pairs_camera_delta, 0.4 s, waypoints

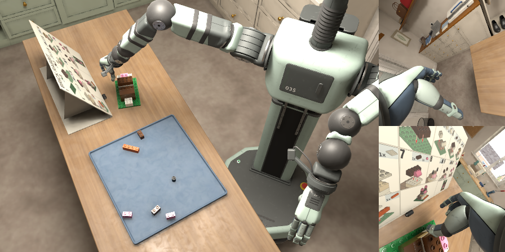R -334 -212 1563, -5 60 80, -68 -61 41, 32, tips 13 9 104, 13 71 105, 6 36 62, -9 34 55. L 265 231 927, 0 57 82, 41 -75 52, 81, tips 13 10 103, 18 -89 104, 3 -89 105, -11 -90 102. Base. Camera 1280, 0 -58 -82

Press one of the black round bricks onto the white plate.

R: position x=-26 y=+36 z=+20 rotation rx=-3.3 ry=+4.7 rz=+12.9 grip=-5 thumb thumb_x=+0 thumb_y=+4 thumb_z=+0 index index_x=+0 index_y=-6 index_z=+0 middle middle_x=+0 middle_y=+0 middle_z=-1 ring ring_x=+0 ring_y=+0 ring_z=+0 | L: position x=+0 y=+0 z=+0 rotation rx=+0.0 ry=-0.1 rz=+0.0 | base forward=+0 left=+0 turn_left=+0.0
